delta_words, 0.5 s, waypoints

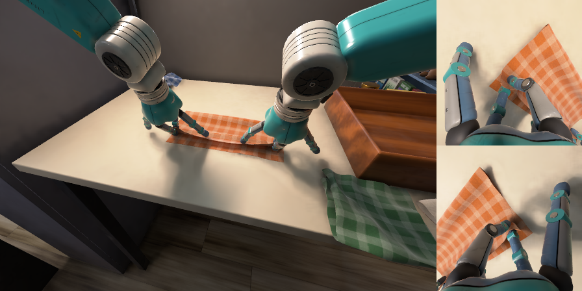R 135 258 307, 9 93 36, -22 37 -90, 0, tips 0 -6 125, 85 0 118, 0 2 126, -76 0 122. L -112 257 366, 9 93 36, 21 -37 90, 0, tips 0 5 124, 75 0 122, 0 -4 127, -83 0 119. Base. Head 14 40. Camera 279, 0 65 76, 100 0 0

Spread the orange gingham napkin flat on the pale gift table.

R left 1 up 2 near 5 tipaway 0t500501495i506500495m500496495r489500494 L left 1 up 2 near 4t500501497i512500494m500505495r493500495 E500500
